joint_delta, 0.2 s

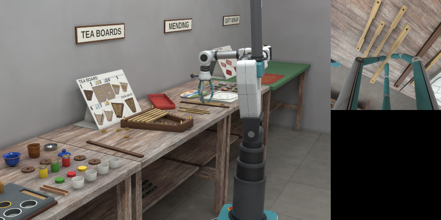R joints 75 97 -75 96 -88 84 -82, 389 -563 57, 0 0 -100, -15 -99 0, 21, tips 0 -6 199, 18 14 200, -17 14 200. Torso joints 285. Base. Camera -212 1920 687, 32 -91 -26, -94 -33 1

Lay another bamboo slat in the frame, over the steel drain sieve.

R515472538534495552465485t500506498i500496500m500496500
